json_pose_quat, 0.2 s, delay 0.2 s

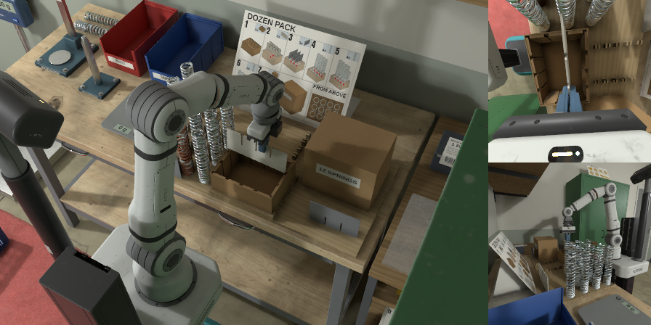R 466 -93 179, 0 6 -100, 100 0 0, 2. Base. Camera -397 -576 1300, 54 34 -77, 49 -87 -5
{"arm": {"position": [0.466, -0.093, 0.179], "rotation": [0.024, -0.707, -0.707, -0.022], "gripper": 0.002}, "base": [0.000, 0.000, 0.000]}

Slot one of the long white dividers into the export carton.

{"arm": {"position": [0.466, -0.096, 0.170], "gripper": 0.000}}
